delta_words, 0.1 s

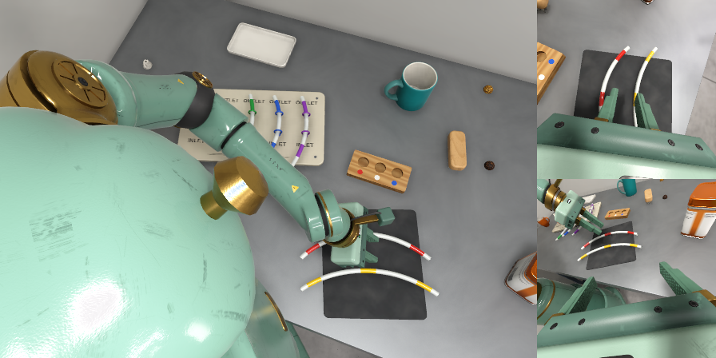R 280 835 -36, -11 55 83, 99 9 7, 110. L 169 892 218, 54 84 -7, -14 2 -99, 30. Base. Camera 1823, -4 92 38, 100 4 0

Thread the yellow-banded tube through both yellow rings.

R left 1 L right 21 down 7 near 22
